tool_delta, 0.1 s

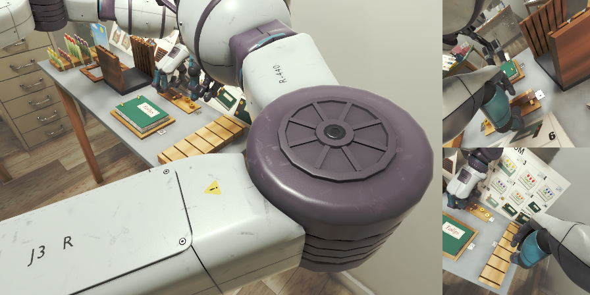R -31 388 601, -24 94 -24, 65 34 68, 14, tips 21 40 153, 34 75 154, 10 75 155. L -151 551 864, 0 100 0, 68 0 73, 19, tips 24 -31 133, 25 -86 135, 9 -54 92. Base. Camera 578, 4 69 72, 100 -6 0

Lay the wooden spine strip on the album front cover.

R500500500500500500499t500500500i500500500m500500500 L501500509500500500499t500500500i500500501m500499500 B500500500
